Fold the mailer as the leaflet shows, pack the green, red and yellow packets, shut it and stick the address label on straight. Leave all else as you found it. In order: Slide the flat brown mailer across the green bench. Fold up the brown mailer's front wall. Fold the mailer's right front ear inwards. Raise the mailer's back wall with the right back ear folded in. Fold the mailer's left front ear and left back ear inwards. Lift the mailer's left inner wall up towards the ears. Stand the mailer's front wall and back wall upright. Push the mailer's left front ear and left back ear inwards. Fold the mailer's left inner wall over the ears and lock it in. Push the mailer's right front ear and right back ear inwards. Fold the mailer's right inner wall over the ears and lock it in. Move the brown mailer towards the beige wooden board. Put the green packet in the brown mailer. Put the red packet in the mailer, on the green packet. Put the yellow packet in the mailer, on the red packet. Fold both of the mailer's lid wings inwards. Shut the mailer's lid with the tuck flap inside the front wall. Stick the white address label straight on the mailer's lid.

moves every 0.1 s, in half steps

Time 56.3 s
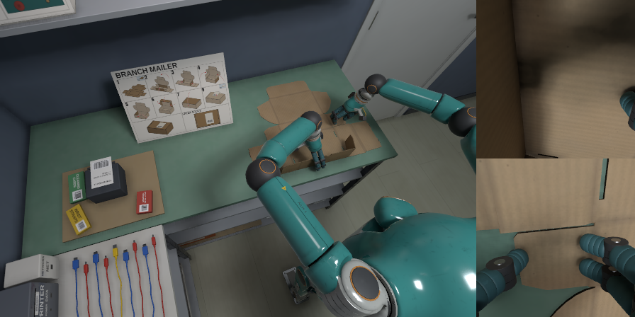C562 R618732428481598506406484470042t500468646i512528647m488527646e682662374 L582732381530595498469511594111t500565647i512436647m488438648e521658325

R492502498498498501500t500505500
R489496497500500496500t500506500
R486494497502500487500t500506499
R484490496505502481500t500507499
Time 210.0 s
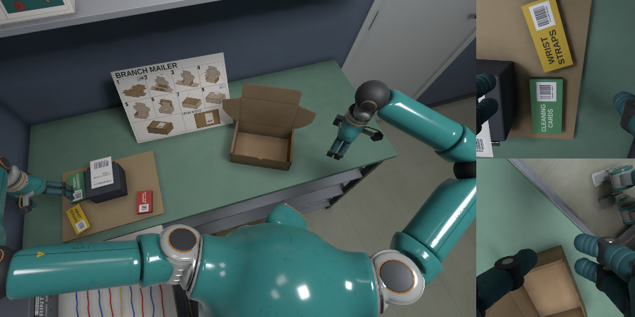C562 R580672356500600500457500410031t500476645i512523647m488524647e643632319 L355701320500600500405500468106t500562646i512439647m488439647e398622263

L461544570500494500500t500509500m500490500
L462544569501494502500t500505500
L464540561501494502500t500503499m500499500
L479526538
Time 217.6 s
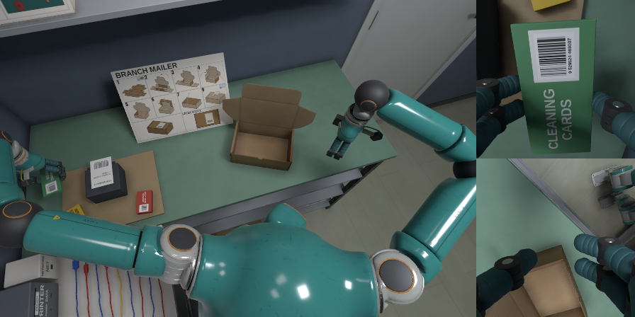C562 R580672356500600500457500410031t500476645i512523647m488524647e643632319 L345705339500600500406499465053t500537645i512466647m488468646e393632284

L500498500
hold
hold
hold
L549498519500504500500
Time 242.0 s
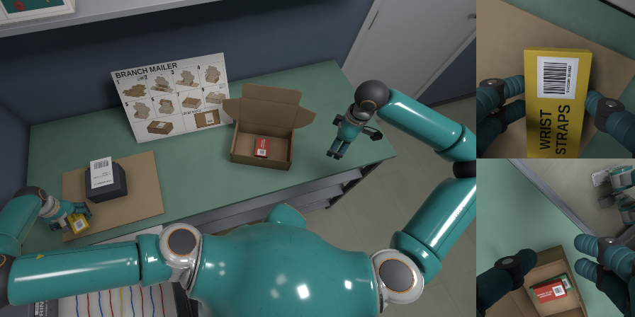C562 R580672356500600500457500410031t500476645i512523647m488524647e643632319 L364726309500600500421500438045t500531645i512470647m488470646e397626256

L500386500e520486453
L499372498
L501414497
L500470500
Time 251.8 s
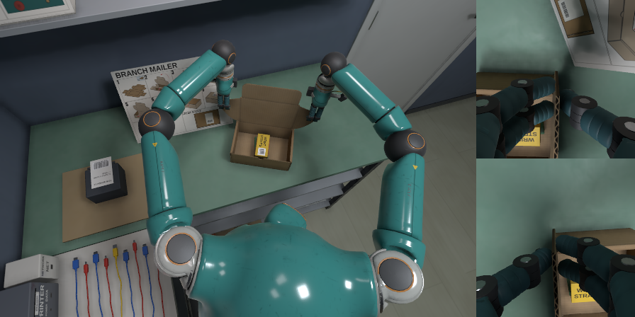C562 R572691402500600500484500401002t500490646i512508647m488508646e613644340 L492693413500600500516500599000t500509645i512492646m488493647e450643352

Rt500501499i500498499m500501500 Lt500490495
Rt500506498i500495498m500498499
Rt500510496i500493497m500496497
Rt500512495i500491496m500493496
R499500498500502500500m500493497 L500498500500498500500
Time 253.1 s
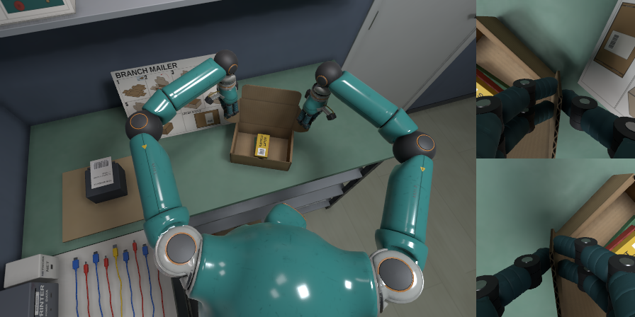C562 R567692392500600501415501447000t500491645i512505646m488507646e618643338 L495693402500600501437499577000t500509645i512494646m488493647e442641349

R458504476505590501500 L535504465504410495500
R459506483508584502500 L534506470507416496500
R461508486511576503500e492492502 L530508472510424494500
R467516480518562503500 L524516469515438491500
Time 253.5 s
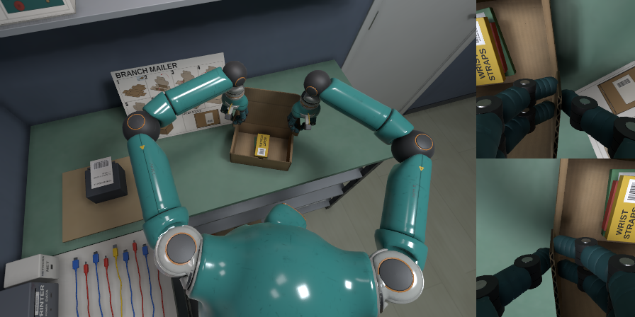C562 R558693388501600507400501506000t500491645i512505646m488507646e616642338 L502694396501600507403499526000t500509645i512494646m488494646e440641349

R475524473526546501500 L514526466523454488500
R484538463537524496500 L501540460538476489500e445504475
R491550459549506492500 L492552456549494492500
R497558460555496490500 L490560460554504493500
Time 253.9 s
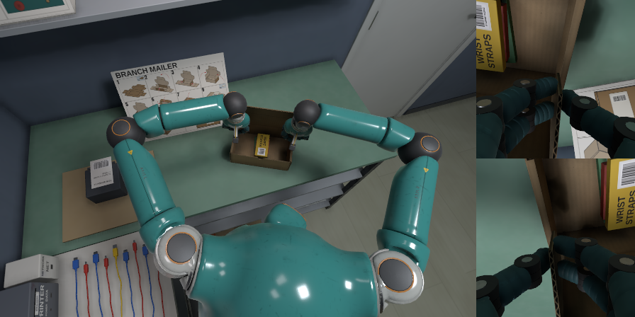C562 R554700381506594533404497526000t500491645i512505646m488507646e621643337 L503702388504594534400503506000t500509645i512494646m488494646e430642344

R499558468556494488500 L490560468556508492500
R498548478548496490500 L494550478547506493500
R496534486535498495500 L496538486535502495500
R499518494520500498500 L499520494520500498500
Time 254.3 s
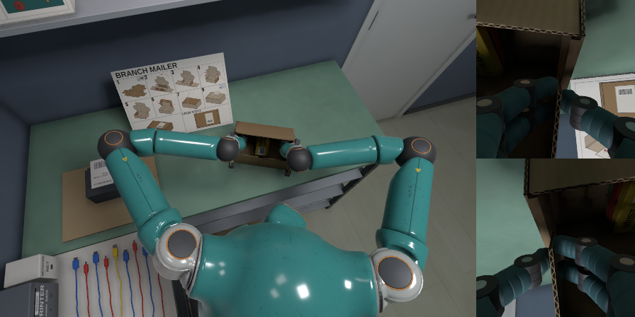C562 R554710376510576564402495521000t500491645i512505646m488507646e621649337 L502711383510576564401505511000t500509645i512494646m488494646e423651340

L499510498
hold
L498504501500500500500
hold
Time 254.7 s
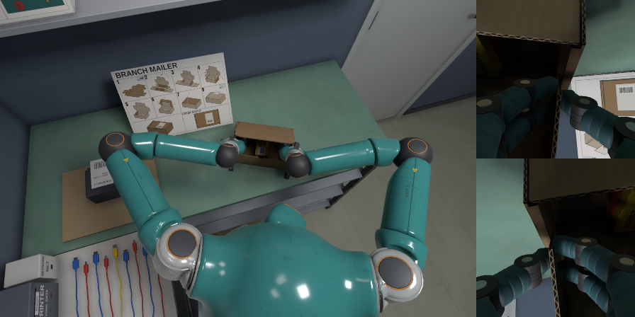C562 R554711376511574566402495521000t500491645i512505646m488507646e620650338 L502712383511574566401505511000t500509645i512494646m488494646e422653340

hold
Rt500509496i500494498m500494498
Rt500504498i500498499m500498499
Rt500499500i500501500m500501500
Rt500498500i500502500m500502500
Rt500497500i500503500m500503500
Rt500497500i500504500m500504500
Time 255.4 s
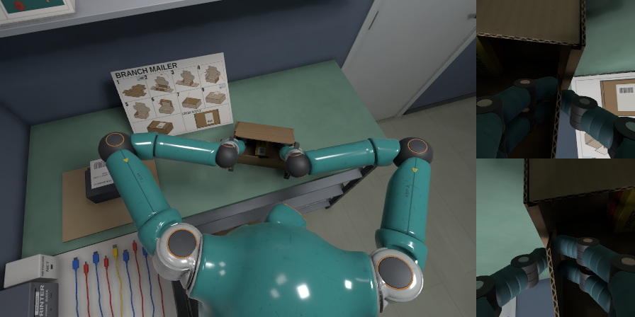C562 R554711376511574566402495521004t500487646i512507646m488509646e620650338 L502712382511574566401505511000t500509645i512494646m488494646e422653340

Rt500491499i500512500m500511500
Rt500482499i500519500m500518500
Rt500477499i500525500m500524500
Rt500477500i500526500m500525501
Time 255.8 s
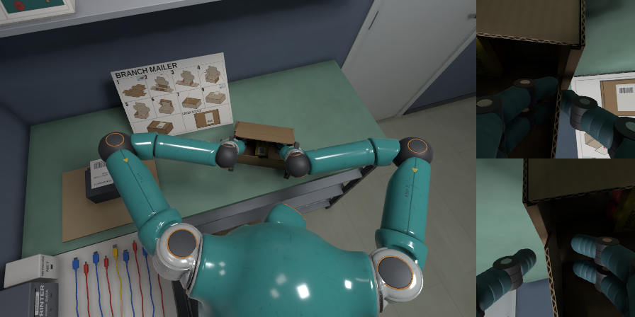C562 R554711376511574566402495521038t500471645i512525647m488526646e620650338 L502712382511574566401505511000t500509645i512494646m488494646e422653340

Ri500518500m500517500
Rm500509500
hold
hold
hold
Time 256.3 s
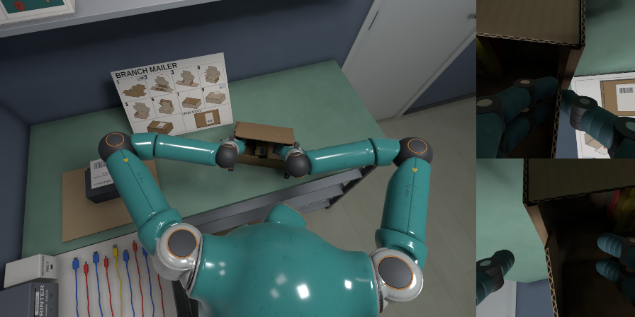C562 R554711376511574566402495521070t500456645i512543647m488543647e620650338 L502712382511574566401505511000t500509645i512494646m488494646e422653340

R501496483493498500500
R501490460481494500500
R512480442470488504500
R524476432461484512500
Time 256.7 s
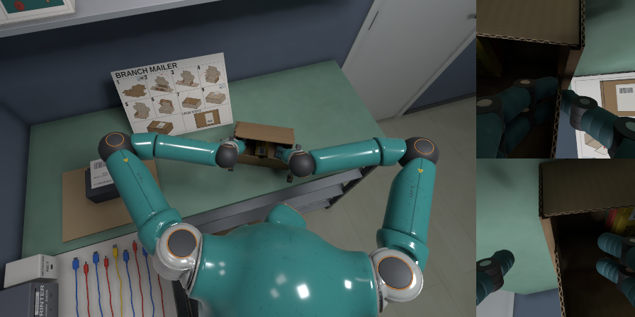C562 R555709368507582556402497517070t500456645i512543647m488543647e624647336 L502712383511574566401505511000t500509645i512494646m488494646e422653340

R562476444459478520500e620500423
R605480465459470525500e652524380
R604490505470466535500e636526369
R557504556491466550500
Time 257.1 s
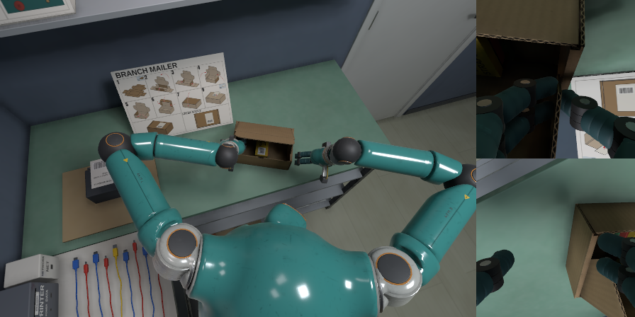C562 R571705360481593531402481500070t500456645i512543647m488543647e651649314 L502712382511574566401505511000t500509645i512494646m488494646e422653340

R522516594503470559500
R513520607508472563500 L498502501
R507518608510472564500e495606499
R496516605513474564500e465628523
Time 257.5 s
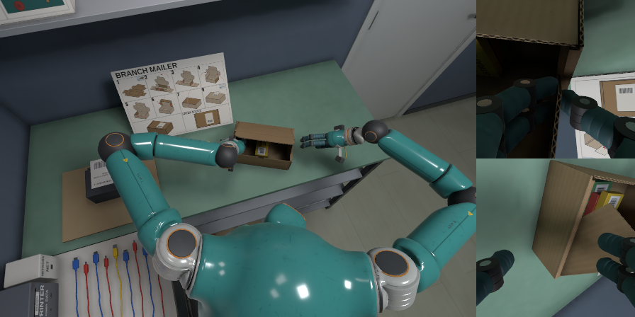C562 R573707382437573525422441479070t500456645i512543647m488543647e656664308 L502712382511574566401505511000t500509645i512494646m488493646e422653340

R485514595511476561500
R478508583512480556500 Li500506497m500508496
R472510570511482549500
R456510550508488533500
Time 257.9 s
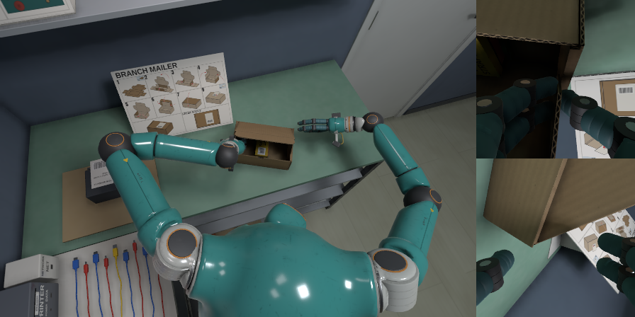C562 R569709400410539516457417463070t500456645i512543647m488543647e640686318 L502712383511574566401505511000t500509645i512494646m488493646e422653340

R433510529
R421510517e463506524
R421510513e467502522
R447508501503500498500
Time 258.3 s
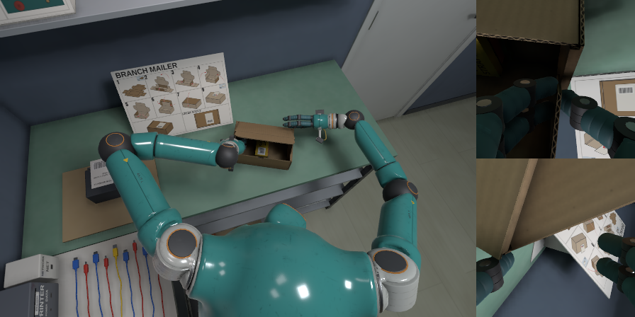C562 R553711404407534515463416461070t500456645i512543647m488543647e630689324 L502712383511574566401505511000t500509645i512494646m488493646e422653340

R477504488508498498500
R496502486
R501500495503500501500
hold
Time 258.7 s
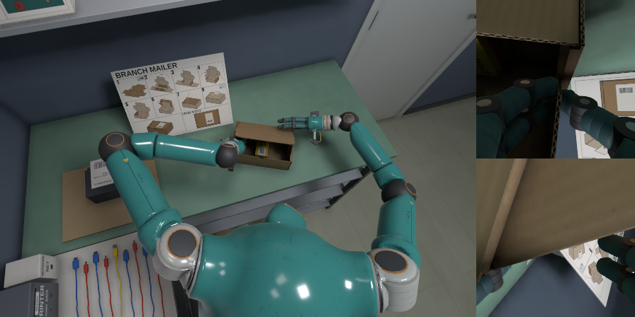C562 R550711403407534515463418457070t500455645i512543647m488543647e630690323 L502712382511574566401505511000t500509645i512494646m488493646e422653340

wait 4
R500502500
Rt500501500
hold
hold
Lt500494498i500503498m500505498
Lt500499500i500501500m500501500
Lt500501500i500499500m500499500
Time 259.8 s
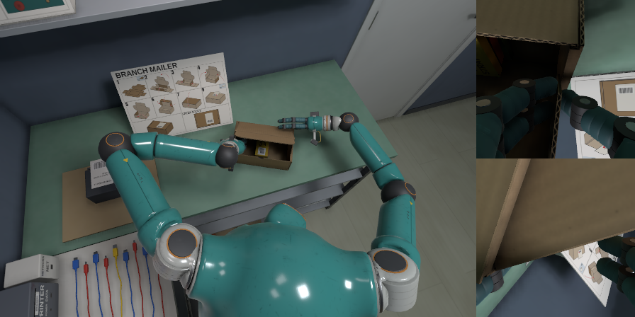C562 R550711403407534515463418457070t500456645i512543647m488543647e630691323 L502712382511574566401505511000t500510645i512494646m488493646e422653340

Lt500502500i500497500m500498500
Lt500503500i500496500m500496500
Lt500506499i500492500m500493500
Lt500516499i500484500m500485500
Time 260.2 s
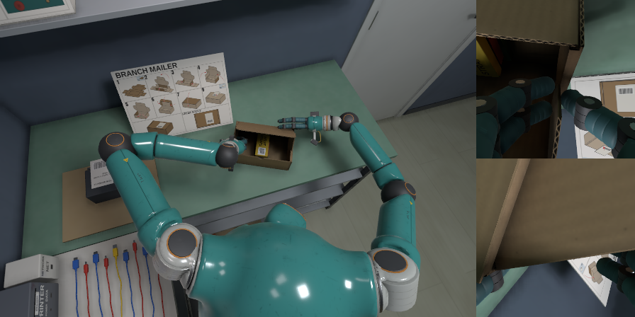C562 R550711403407534515463418457070t500456645i512543647m488543647e630691323 L502712383511574566401505511008t500514645i512490646m488489646e422653340

Lt500513500
Lt500508500i500490500m500490500
hold
L497500490499502503500
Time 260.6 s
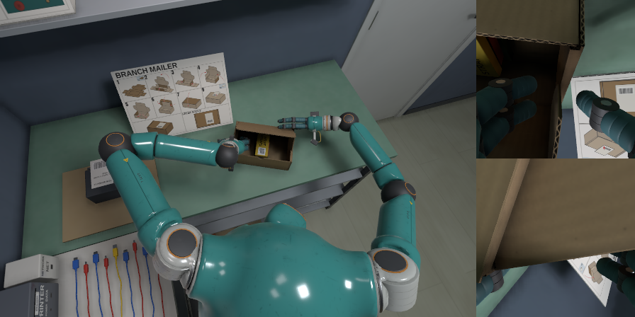C562 R550711403407534515463418457070t500456645i512543647m488543647e630691323 L502712383511574566401505511033t500526645i512476646m488476646e422653340

L491498466495508508500
L491500438489508513500
L503508416478500518500
L532526413476496514500e565506542
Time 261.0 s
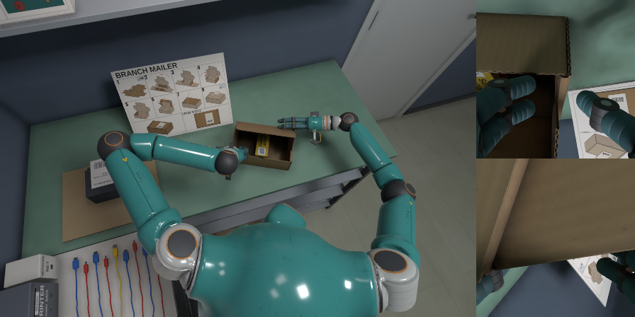C562 R550711403407534515463418457070t500456645i512543647m488543647e630691323 L501713370506580559401497514034t500526645i512476646m488475646e424651341

L573548435491502501500e585542552
L593562460504506491500e593570546
R500502500 L590552483511504491500e592568536
L571528502511500496500e576542522
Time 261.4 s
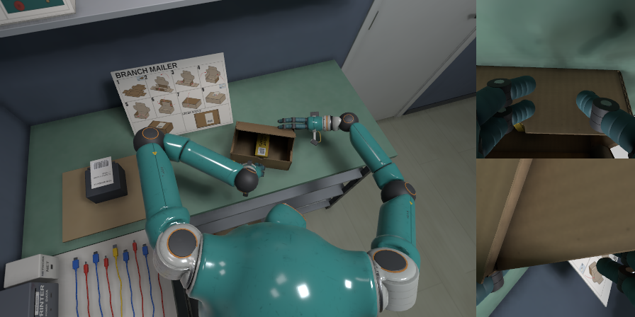C562 R550711403407534515463417458070t500456645i512544647m488543647e630691323 L518724361509581558401500516034t500526645i512476646m488475646e443662351

Ri500499500 L542514512e544520511
R501504497506498499500 L518508515502500499500e514506503
R500506493521492497500
R500506488532488495500
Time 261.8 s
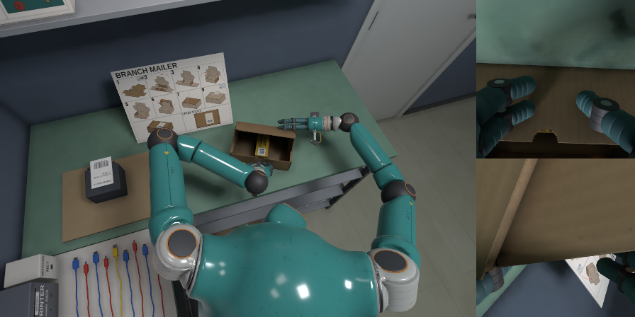C562 R550711402407534515463421451071t500456645i512545647m488543647e630691323 L524725363510579561401500516034t500526645i512476646m488475646e449665352

R500510488529488494500i500498500 L501500502
R501510490526490493500 L490500499
R502510492523492495500i500497500 L465500493
R502508492520494498500 L429502491495500503500
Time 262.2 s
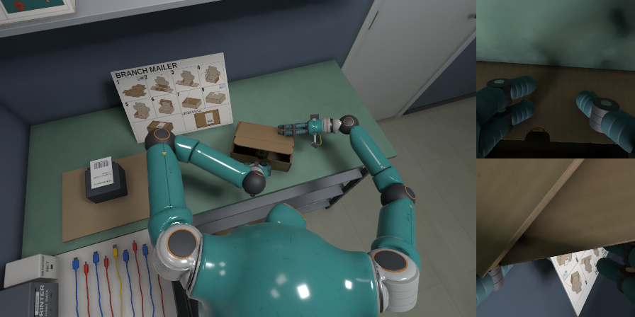C562 R550713400407534515465433435071t500456645i512546647m488543647e631693321 L520725362510579561401500516034t500526645i512476646m488475646e445665351

Ri500495500 L383500500486496508500
R501506497506498499500i500494500 L359494510477498509500
R501506497510496497500i500493500 L374482515472510500500
R501510495514494496500 L397472520469522491500e374408387
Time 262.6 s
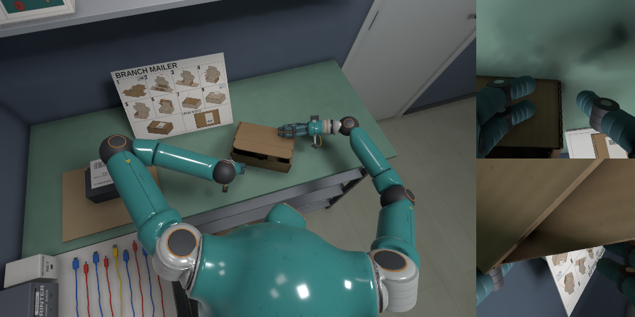C562 R550713400407534515466438429071t500456645i512546647m488543647e631695320 L494724363508587548402499518034t500526645i512476646m488475646e418653336

R504508495517494497500i500492500 L408462522470528485500e405406385
R504510495519494496500 L433428524477536493500
R504510495520494495500i500493499e505500497 L461390524484546500500
R505508497519492496500i500493499 L484390519490546503500
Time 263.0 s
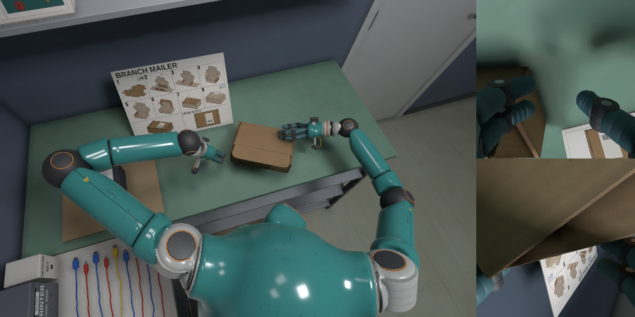C562 R550714399407534516468448421070t500456645i512544647m488543647e631696319 L480709368522593529410509542034t500526645i512475646m488475646e404636316

R505508497516494495500 L495438508494528501500
R502512496511496496500
Ri500495500
hold
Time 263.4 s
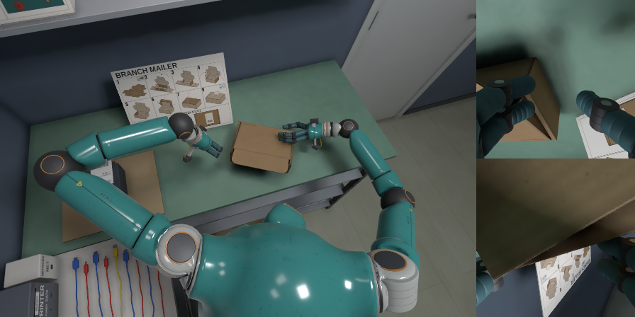C562 R550715398407534515469455416069t500456645i512542646m488543647e632696319 L479702368525594523415510552034t500526645i512475646m488475646e403633314

hold
R505504497502500499500i500496500 L521490504506532510500t500507500i500492500m500493500
R507506496502502499500 L542480507512562521500t500516500i500484500m500484500
R509508495502502499500 L552476508513574525500t500523500i500477500m500477500
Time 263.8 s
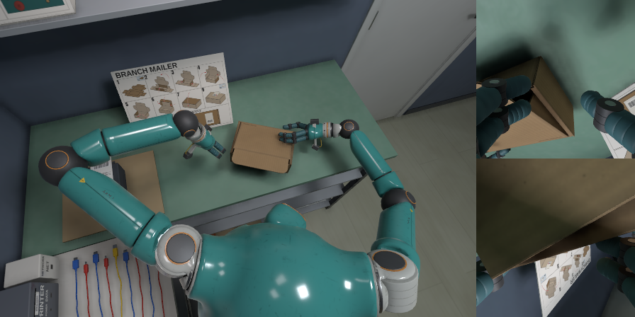C562 R551715398407534516469455416069t500456645i512541646m488543647e632696318 L483700369524595522429501570047t500533645i512469646m488469646e406633319

R508506493502502499500i500498500 L555478509513574525500t500526500i500474500m500474500
R508506490503502498500 L569488510515566521500t500526500i500473500m500474500e555492560
R507508489503504498500i500499500 L586500511517560520500t500527499i500472499m500473499e573494571
R506508491 L599508510516558523500t500520498i500477497m500477497e588498576
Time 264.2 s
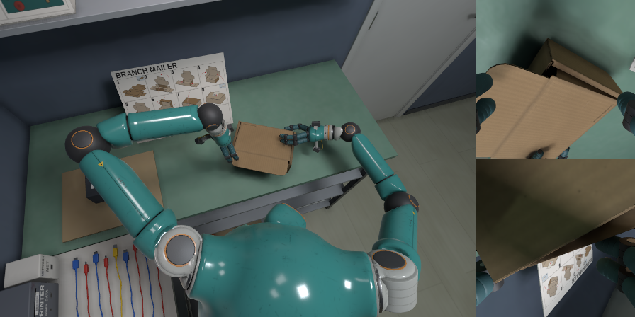C562 R552716396408534519466457416068t500456645i512540647m488543647e635697315 L498697371518596521474484595114t500566646i512435647m488436647e418632332

Ri500501500 L604506510515554521500t500513497m500486497e596498570
L600508507512542516500i500495498e597500561
Ri500501500 L596512505506528510500e594504551
L589516500503514505500e587506539
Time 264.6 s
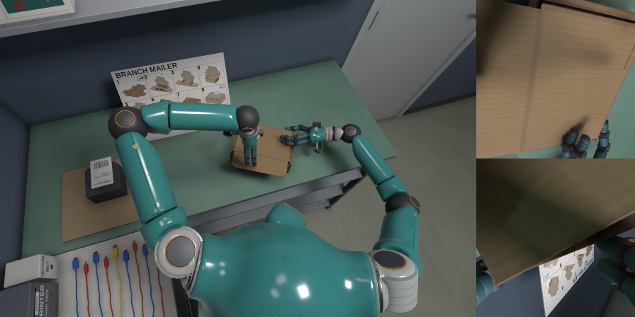C562 R553716396408534520466457416069t500456645i512541646m488543647e635697315 L519699373513596524507475596126t500579643i512422644m488422644e439632346

Ri500501500 L579524495
L547544493
Ri500502500 L514562496502500499500
L499562498506500499500
